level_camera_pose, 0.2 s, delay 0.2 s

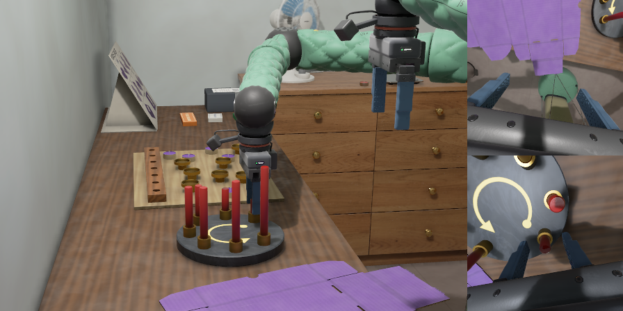R 43 484 1285, 0 100 0, -15 0 99, 54. L 246 224 1000, 0 100 0, -8 0 100, 110. Base. Camera 548, 0 28 96, 100 0 0
R511621571500600500485500599054 L562556500500600500492500600110 B500500500

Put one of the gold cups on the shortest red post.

R511619571500600500485500599064
